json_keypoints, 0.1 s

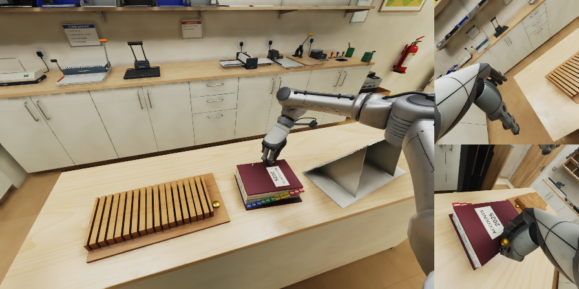R 623 -351 81, 0 -1 -100, -47 88 -1, 17, tips 16 34 134, 25 68 135, 6 67 135, -11 44 62. L 429 499 378, 0 0 -100, -100 -1 0, 104, tips 9 10 133, 25 -112 135, 6 -113 135, -11 -113 131. Base. Head -12 38. Camera 139 -18 587, 77 -17 -62, -21 -98 0
{"right": {"points": [622.8, -349.3, 201.3, 631.3, -367.4, 81.6, 613.8, -334.7, 81.1], "thumb": [15.8, 33.7, 133.5], "index": [25.4, 67.6, 134.9], "middle": [6.4, 66.5, 134.8], "ring": [-10.7, 44.2, 62.4]}, "left": {"points": [429.2, 499.0, 498.3, 367.0, 498.4, 378.4, 490.7, 499.0, 378.1], "thumb": [8.8, 10.0, 133.1], "index": [24.9, -112.4, 134.9], "middle": [6.5, -112.6, 135.3], "ring": [-11.3, -113.2, 131.3]}, "base": [0.0, 0.0, 0.000], "head": [-0.211, 0.661]}

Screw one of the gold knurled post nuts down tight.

{"right": {"points": [622.5, -350.1, 201.8, 622.9, -362.1, 81.9, 621.9, -339.7, 81.7], "thumb": [16.9, 50.8, 128.3], "index": [23.8, 58.5, 132.0], "middle": [6.7, 58.4, 131.5], "ring": [-10.7, 44.7, 61.3]}, "left": {"points": [429.5, 499.2, 498.0, 367.3, 498.6, 378.2, 491.0, 499.3, 377.9]}, "head": [-0.212, 0.662]}
